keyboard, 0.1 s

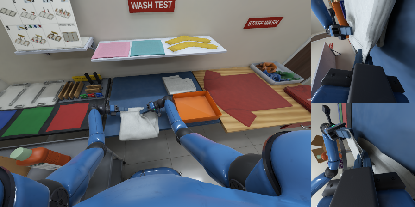R -111 705 460, -88 42 -22, 33 88 35, 8. L -240 693 478, 87 40 28, -47 84 26, 9. Base. Head -6 52. Camera 1532, 0 79 62, 100 0 0

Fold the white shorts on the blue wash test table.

R> x1 L> x4
